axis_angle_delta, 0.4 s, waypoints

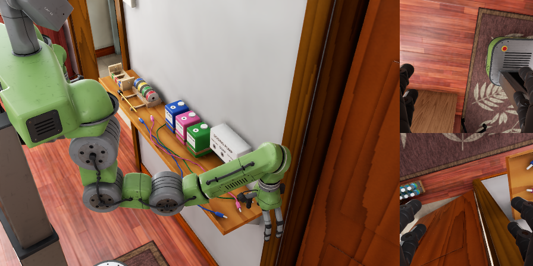R 454 -445 171, 0 0 -100, 34 94 0, 112, tips 18 -64 147, 18 64 147, -18 64 147, -18 -64 147. L 226 451 169, 0 0 -100, 0 -100 0, 126, tips 18 74 147, 18 -74 147, -18 -74 147, -18 74 147. Base. Camera -183 -930 1140, 48 61 -63, 78 -62 1

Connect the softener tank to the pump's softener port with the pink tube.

right position: 0.0 0.0 0.0; rotation: 0.74 0.60 -0.30 0.1; gripper: 11.2; thumb: 0.0 0.0 0.0; index: 0.0 -0.1 -0.1; middle: 0.0 -0.1 -0.1; ring: 0.0 0.1 -0.1
left position: 0.1 0.0 0.0
base: -1.7 9.2 1.8
